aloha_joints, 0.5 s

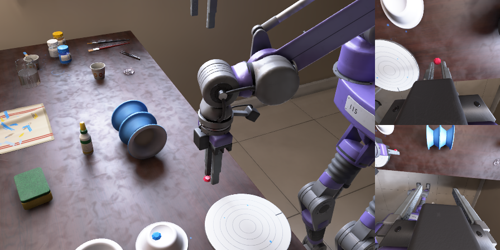R joints 9 12 89 1 84 -9, 481 -255 339, 0 0 -100, 0 -100 0, 80. L joints -17 46 119 -2 85 17, 569 -2 72, -1 0 -100, 0 -100 0, 18. Torso joints 317. Camera 848 476 630, -33 -73 -60, -91 41 1
[-0.291, 0.800, 2.081, -0.026, 1.485, 0.289, 0.22, 0.161, 0.207, 1.552, 0.016, 1.473, -0.161, 1.00, 0.317]

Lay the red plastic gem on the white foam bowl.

[-0.170, 1.059, 1.807, -0.018, 1.477, 0.167, 0.20, 0.161, 0.207, 1.552, 0.016, 1.473, -0.161, 1.00, 0.317]
